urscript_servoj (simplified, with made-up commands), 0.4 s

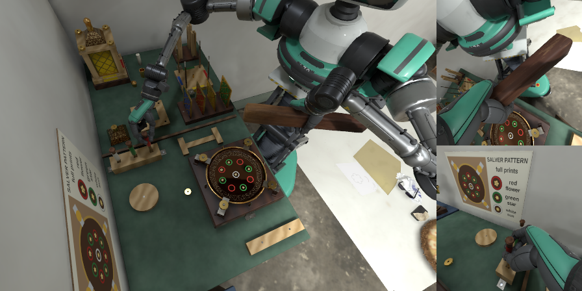R joints 66 64 -73 95 65 -30 59, 603 -239 125, 16 54 -83, 98 -20 5, 0, tips 20 44 122, 23 63 123, 5 43 110, -10 38 59, -21 38 55. L joints 90 51 -65 125 119 -103 -64, 308 135 287, 22 20 -96, 79 55 29, 0, tips 18 -53 119, 21 -61 124, 4 -55 123, -12 -55 120, -26 -64 109. Torso joints 264. Base. Camera 755 188 805, -40 -31 -86, -71 70 8
right: servoj([1.1446, 1.1239, -1.2758, 1.6654, 1.1428, -0.5276, 1.0357])
right: rq_move(255)
right: set_thumb([0.020, 0.044, 0.122])
right: set_index([0.023, 0.063, 0.123])
right: set_middle([0.005, 0.043, 0.110])
right: set_ring([-0.010, 0.038, 0.059])
right: set_little([-0.021, 0.038, 0.055])
left: servoj([1.5721, 0.8896, -1.1388, 2.1778, 2.0737, -1.7940, -1.1214])
left: rq_move(255)
left: set_thumb([0.018, -0.053, 0.119])
left: set_index([0.021, -0.061, 0.124])
left: set_middle([0.004, -0.055, 0.123])
left: set_ring([-0.012, -0.055, 0.120])
left: set_little([-0.026, -0.064, 0.109])
set_torso([0.264])
set_base([0.000, 0.000, 0.0000])

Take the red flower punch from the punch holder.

right: servoj([1.1298, 1.1163, -1.2791, 1.6515, 1.1339, -0.5098, 1.0339])
right: set_thumb([0.019, 0.065, 0.111])
right: set_index([0.021, 0.050, 0.118])
right: set_middle([0.005, 0.043, 0.112])
right: set_ring([-0.010, 0.037, 0.059])
right: set_little([-0.021, 0.038, 0.056])
left: servoj([1.5732, 0.8902, -1.1362, 2.1778, 2.0779, -1.7938, -1.1209])
left: set_thumb([0.020, -0.067, 0.111])
left: set_index([0.021, -0.050, 0.120])
left: set_middle([0.004, -0.055, 0.122])
left: set_little([-0.026, -0.062, 0.109])
set_base([0.000, 0.000, -0.0001])
